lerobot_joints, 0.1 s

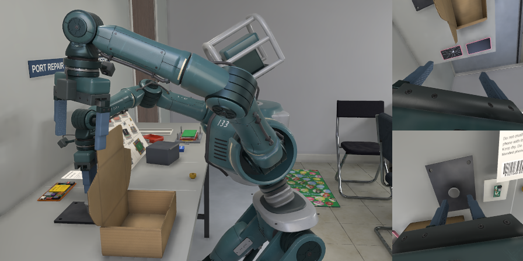R joints 113 -2 -117 60 -56 80 66, 529 28 89, 0 0 -100, -22 -98 0, 45. L joints 145 42 -126 62 -59 105 -120, 493 375 331, 12 -2 -99, -72 69 -10, 110. Torso joints 269. Base. Camera 377 1092 504, -16 -96 -23, -99 17 -1
{"right_j1.pos": 113.1, "right_j2.pos": -2.1, "right_j3.pos": -116.7, "right_j4.pos": 59.7, "right_j5.pos": -55.8, "right_j6.pos": 80.5, "right_j7.pos": 65.8, "right_grip.pos": 41, "left_j1.pos": 145.1, "left_j2.pos": 42.4, "left_j3.pos": -125.9, "left_j4.pos": 62.4, "left_j5.pos": -59.1, "left_j6.pos": 105.1, "left_j7.pos": -120.2, "left_grip.pos": 100, "t1.pos": 269.1, "forward.pos": 0.0, "left.pos": 0.0, "turn_left.pos": 0.0}

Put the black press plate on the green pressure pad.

{"right_j1.pos": 111.3, "right_j2.pos": -4.1, "right_j3.pos": -117.2, "right_j4.pos": 56.7, "right_j5.pos": -56.2, "right_j6.pos": 79.6, "right_j7.pos": 66.7, "right_grip.pos": 41, "left_j1.pos": 145.1, "left_j2.pos": 42.4, "left_j3.pos": -125.9, "left_j4.pos": 62.4, "left_j5.pos": -59.1, "left_j6.pos": 105.1, "left_j7.pos": -120.2, "left_grip.pos": 100, "t1.pos": 269.2, "forward.pos": -0.1, "left.pos": -0.1, "turn_left.pos": 0.0}
